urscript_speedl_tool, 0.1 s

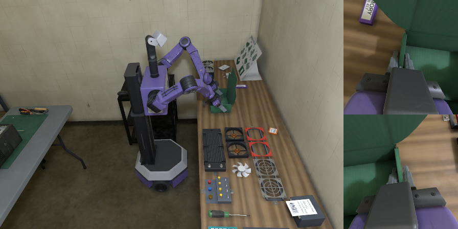R 311 1131 1453, 63 77 -10, -2 -11 -99, 18. L 319 1130 1683, 64 77 6, -4 11 -99, 18. Base. Camera 1964, -5 62 78, 100 8 0

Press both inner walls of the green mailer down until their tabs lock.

speedl(in_tool([-0.014, -0.010, 0.006, 0.00, 0.00, 0.00]), a=5) # right
rq_move(210) # right
speedl(in_tool([-0.011, 0.003, 0.012, 0.00, 0.00, 0.00]), a=5) # left
rq_move(210) # left
set_base([0.000, 0.000, 0.00])
